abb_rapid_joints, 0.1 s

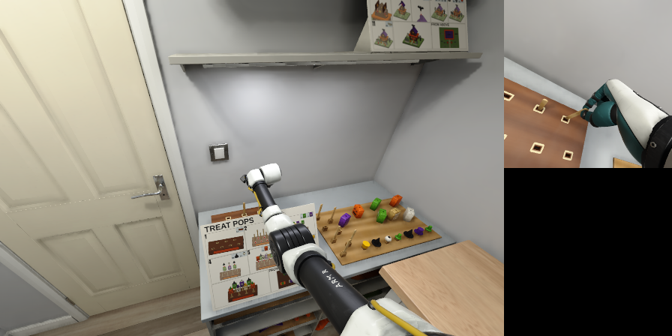R joints 52 9 42 0 -58 9, 689 -350 156, 0 0 -100, 97 -26 1, 0, tips 16 41 125, 17 54 126, 6 45 62, -10 43 56, -22 42 51. Torso joints 456. Base. Head -23 33. Camera 75 -39 759, 77 -33 -55, -40 -92 0
MoveAbsJ [52.2,9.2,42.2,-0.3,-57.7,9.5], vmax, fine, tool0;
g_MoveTo 0.0;
Set_thumb [16.1,40.9,124.6];
Set_index [16.9,54.2,125.8];
Set_middle [6.4,45.0,62.3];
Set_ring [-9.9,42.9,55.9];
Set_little [-22.0,42.0,50.6];
Set_torso [455.8];
Set_base [0.0,0.0,0.0];
Set_head [-23.4,32.9];

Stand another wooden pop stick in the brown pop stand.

MoveAbsJ [51.8,9.3,41.9,-0.2,-57.0,9.5], vmax, fine, tool0;
Set_thumb [18.3,49.0,122.1];
Set_index [17.8,45.7,122.6];
Set_middle [6.4,45.0,62.2];
Set_ring [-10.0,43.2,55.9];
Set_little [-21.5,41.6,50.9];
